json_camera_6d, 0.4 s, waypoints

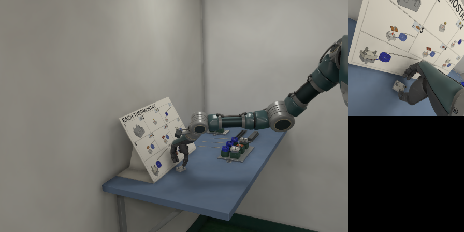R 28 199 1521, 2 96 27, -66 -19 72, 39, tips 15 20 124, 24 74 125, 6 74 125, -10 40 66, -22 39 59. Base. Camera 642, -5 -96 -27
{"arm": {"position": [0.028, 0.199, 1.521], "rotation": [-0.748, 0.197, -0.633, -0.663, -0.188, 0.725], "gripper": 0.039, "thumb": [0.015, 0.020, 0.124], "index": [0.024, 0.074, 0.125], "middle": [0.006, 0.074, 0.125], "ring": [-0.010, 0.040, 0.066], "little": [-0.022, 0.039, 0.059]}, "base": [0.000, 0.000, 0.000]}

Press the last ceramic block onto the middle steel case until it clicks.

{"arm": {"position": [0.030, 0.220, 1.524], "rotation": [-0.755, 0.195, -0.626, -0.655, -0.191, 0.731], "gripper": 0.040, "thumb": [0.015, 0.020, 0.124], "index": [0.024, 0.073, 0.125], "middle": [0.006, 0.073, 0.125], "ring": [-0.010, 0.040, 0.066], "little": [-0.021, 0.039, 0.059]}, "base": [0.000, -0.001, 0.000]}
